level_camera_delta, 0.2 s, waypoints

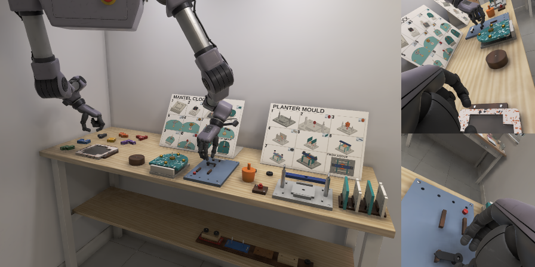R 48 455 1179, 0 100 0, -69 0 -73, 25, tips 15 26 124, 22 66 125, 5 66 125, -11 40 66, -27 37 60. L -508 396 1323, 6 99 -14, -99 4 -12, 14, tips 15 -26 109, 23 -67 110, 5 -43 74, -11 -40 66, -27 -38 59. Base. Camera 511, 1 28 96, 100 -2 0

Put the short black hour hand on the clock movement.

R500500500500500500499t500502500i500500500m500500500r500500499l500501499 L500500500500500500501t500500500i500500500m500500500r500500499l500500500 B500500500
